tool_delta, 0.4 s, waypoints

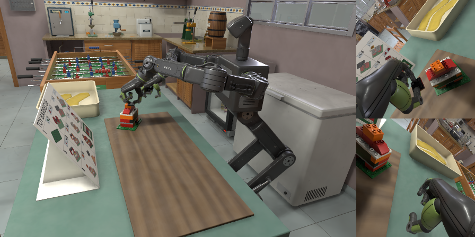R -139 496 1344, -1 100 1, -100 -1 0, 28, tips 16 17 107, 16 77 107, 6 44 74, -10 40 66, -21 39 60. L -202 432 1082, 1 100 1, 100 -1 -8, 8, tips 18 -31 107, 18 -62 108, 6 -45 63, -10 -43 57, -22 -42 52. Base. Camera 581, 2 42 91, 100 -4 0

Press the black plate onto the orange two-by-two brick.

R500500500500500500500t500500500i500501500m500500499r500500500l500500500 L563473509500500507492t501494497i501505497m500500500r500501500l501501500 B500500500
